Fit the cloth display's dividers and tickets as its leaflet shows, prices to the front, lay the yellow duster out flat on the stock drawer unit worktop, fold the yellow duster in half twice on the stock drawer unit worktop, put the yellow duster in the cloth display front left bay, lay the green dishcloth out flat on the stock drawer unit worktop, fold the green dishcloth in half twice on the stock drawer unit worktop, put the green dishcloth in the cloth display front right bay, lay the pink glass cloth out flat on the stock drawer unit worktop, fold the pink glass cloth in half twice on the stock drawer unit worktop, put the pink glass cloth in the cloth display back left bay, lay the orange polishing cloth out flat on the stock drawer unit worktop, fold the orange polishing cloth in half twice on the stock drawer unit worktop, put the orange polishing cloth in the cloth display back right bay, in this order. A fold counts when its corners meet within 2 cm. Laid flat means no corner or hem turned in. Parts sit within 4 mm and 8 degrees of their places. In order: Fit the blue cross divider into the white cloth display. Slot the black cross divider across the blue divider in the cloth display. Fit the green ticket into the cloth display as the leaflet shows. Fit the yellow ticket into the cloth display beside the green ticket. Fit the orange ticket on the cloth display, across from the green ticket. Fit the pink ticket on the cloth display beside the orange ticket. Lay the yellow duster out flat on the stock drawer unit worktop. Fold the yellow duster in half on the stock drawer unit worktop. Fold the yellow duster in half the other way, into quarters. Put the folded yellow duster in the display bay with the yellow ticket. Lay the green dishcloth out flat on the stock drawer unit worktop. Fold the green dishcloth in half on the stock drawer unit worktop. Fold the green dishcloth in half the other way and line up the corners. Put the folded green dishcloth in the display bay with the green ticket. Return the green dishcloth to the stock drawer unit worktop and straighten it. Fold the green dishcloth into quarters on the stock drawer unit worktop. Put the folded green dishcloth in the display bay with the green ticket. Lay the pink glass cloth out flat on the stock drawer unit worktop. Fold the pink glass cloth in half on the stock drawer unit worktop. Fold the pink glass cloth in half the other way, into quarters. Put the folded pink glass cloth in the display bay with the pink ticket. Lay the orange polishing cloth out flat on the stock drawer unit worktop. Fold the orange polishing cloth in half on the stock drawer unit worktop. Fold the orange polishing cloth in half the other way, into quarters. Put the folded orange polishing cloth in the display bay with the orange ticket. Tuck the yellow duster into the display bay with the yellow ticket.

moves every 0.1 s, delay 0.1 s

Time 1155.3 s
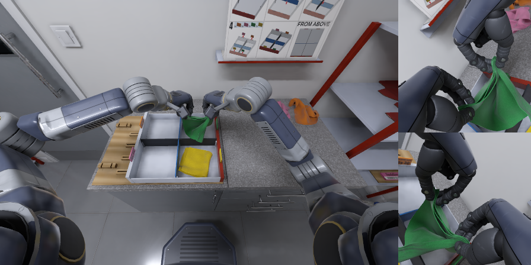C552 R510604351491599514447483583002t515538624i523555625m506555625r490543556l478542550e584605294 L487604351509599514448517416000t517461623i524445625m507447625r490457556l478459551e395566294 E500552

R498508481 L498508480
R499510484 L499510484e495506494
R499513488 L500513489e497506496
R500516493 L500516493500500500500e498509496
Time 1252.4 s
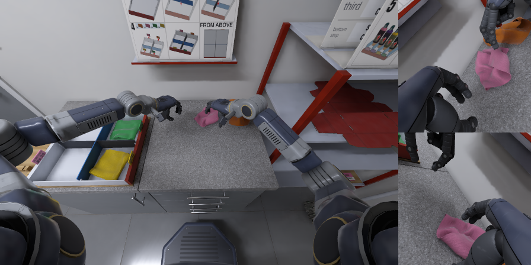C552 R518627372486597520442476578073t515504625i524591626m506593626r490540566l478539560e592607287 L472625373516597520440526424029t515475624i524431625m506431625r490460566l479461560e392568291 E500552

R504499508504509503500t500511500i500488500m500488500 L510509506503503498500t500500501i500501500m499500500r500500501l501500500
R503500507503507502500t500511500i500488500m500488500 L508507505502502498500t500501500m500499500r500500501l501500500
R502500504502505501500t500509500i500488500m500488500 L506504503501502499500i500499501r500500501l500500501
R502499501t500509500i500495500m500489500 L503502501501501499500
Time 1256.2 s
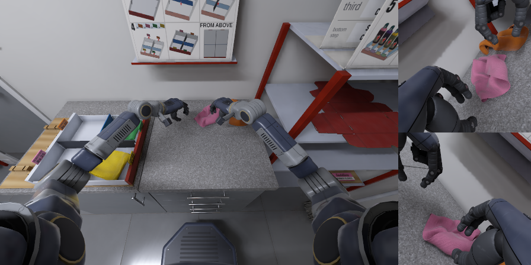C552 R520627375485595526452470582028t515525625i524568625m506569626r490540566l479539560e591610284 L479633379524594526437535431029t515475624i524432626m506431625r490460566l479461560e406604285 E500552

R503500495 L510509505504502497500
R503500495500498500500 L511510505504502497500t500501501m500499500
R503499496500497499500 L511510505503501497500
R503499496499497499500 L511510505503501497500t500501500i500499500
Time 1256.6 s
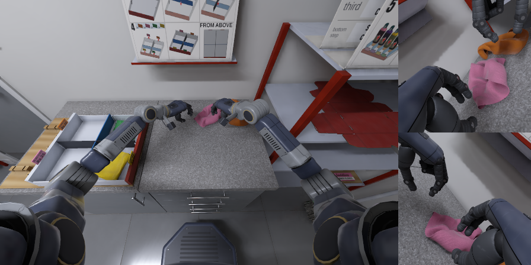C552 R522627373484596525449470580028t515525625i524568625m506569626r490540566l479539560e593609283 L485638382529591530437542434030t515476624i524431626m506431625r490460566l479461560e411607286 E500552

R503500495499497500500 L510510504503501497500
R503500495499497500500e506496500 L510510504503501498500
R503499496500497500500 L510509505503501498500
R503499496500497500500 L511510505503501497500
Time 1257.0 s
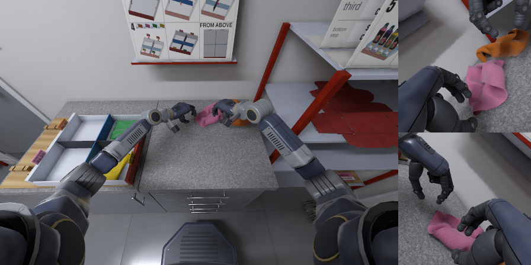C552 R523627372484596523445472578028t515525625i524568625m506569626r490540566l479539560e595608282 L489642385533588533438547437031t515476624i524430626m506430625r490460566l479461560e416610287 E500552

R505500493499495499500 L509512504502501498500
R508501490498494499500 L507513504
R509501490498493499500 L506513504501500500500
R509501490499492499500 L506513503
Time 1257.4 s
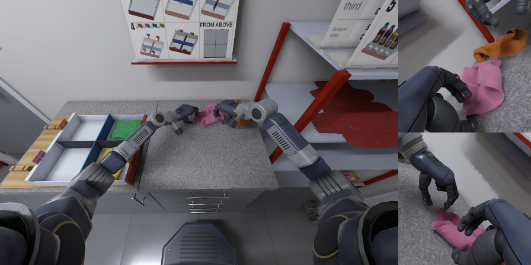C552 R526628369483596520439474574028t515525625i524568625m506569626r490540566l479539560e597607280 L493648388535587534438549439031t515476624i524430626m506430625r490460566l479461560e421612288 E500552

R507501492499494499500 L504510502
R505500494499496499500 L502506501
L501503500
R500500498
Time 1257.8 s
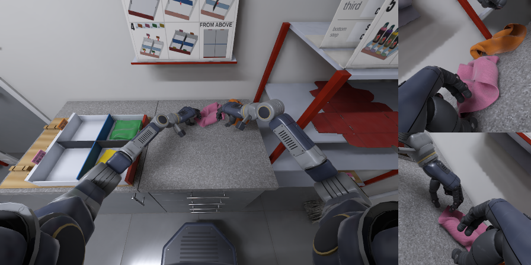C552 R529628366483597517432476569028t515525625i524568625m506569626r490540566l479539560e599606279 L495652389535587535438550439031t515476624i524430626m506430625r490460566l479461560e424613288 E500552

hold
hold
R500499499 L503499501
L506499504
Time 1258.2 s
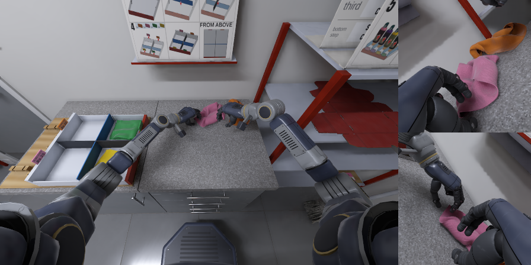C552 R529628366483597517432476569028t515525625i524568625m506569626r490540566l479539560e599607279 L495652389535587535438550439031t515476624i524430626m506430625r490460566l479461560e424613288 E500552

L507499505t501501501
L507499505
L507499504
L506499504t500501500
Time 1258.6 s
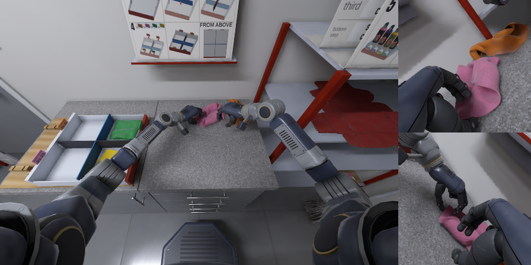C552 R529628366483597517432476569028t515525625i524568625m506569626r490540566l479539560e599607279 L498652392535587535438550439031t515476625i524430626m506430625r490460566l479461560e427612291 E500552

L505499503
L505500502t500497500i500504500m500504500
L502500501t500493499i500504499m500502499l500500499
L499500499t501488497i499506498m500505498r500500497l501500497
